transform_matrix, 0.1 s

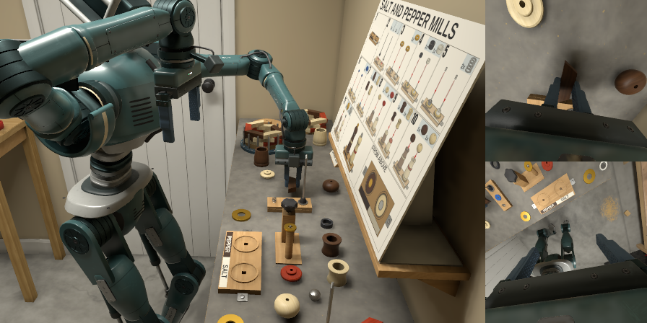R 300 -184 366, 0 0 -100, 0 -100 0, 110. L 461 213 39, 1 0 -100, 98 21 0, 23. Base. Camera 646 -853 662, -28 85 -45, 95 31 0
right matrix: 1.000 0.000 0.000 0.300 0.000 -1.000 0.000 -0.184 0.000 0.000 -1.000 0.366; gripper: 0.110
left matrix: -0.209 0.978 0.005 0.461 0.978 0.209 -0.002 0.213 -0.003 0.005 -1.000 0.039; gripper: 0.023
base: 0.000 0.000 0.000

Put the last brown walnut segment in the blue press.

left matrix: -0.184 0.983 0.005 0.459 0.983 0.184 -0.002 0.218 -0.003 0.005 -1.000 0.080; gripper: 0.000
